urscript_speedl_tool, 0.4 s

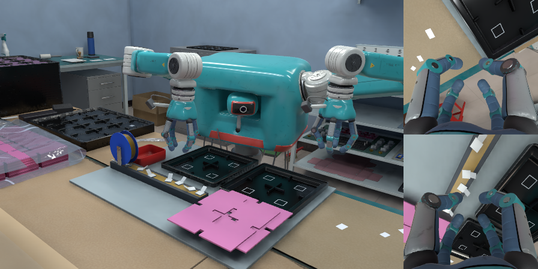R -51 338 933, -5 100 -5, 81 7 58, 36, tips 0 -25 123, 25 0 123, 0 25 123, -25 0 123. L 338 309 872, 0 100 0, -86 0 51, 35, tips 0 25 123, 24 0 123, 0 -24 123, -24 0 123. Base. Camera 1219, 1 31 95, 100 -2 0

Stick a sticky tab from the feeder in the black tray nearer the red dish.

speedl(in_tool([-0.039, -0.028, 0.108, 0.11, 0.04, -1.73]), a=5) # right
rq_move(182) # right
set_thumb([0.000, 0.000, 0.000]) # right
set_index([0.000, 0.000, 0.000]) # right
set_middle([0.000, 0.000, 0.000]) # right
set_ring([0.000, 0.000, 0.000]) # right
speedl(in_tool([-0.001, 0.000, 0.000, 0.00, 0.00, 0.00]), a=5) # left
rq_move(184) # left
set_thumb([0.000, 0.000, 0.000]) # left
set_index([0.000, 0.000, 0.000]) # left
set_middle([0.000, 0.000, 0.000]) # left
set_ring([0.000, 0.000, 0.000]) # left
set_base([0.000, 0.000, 0.000])
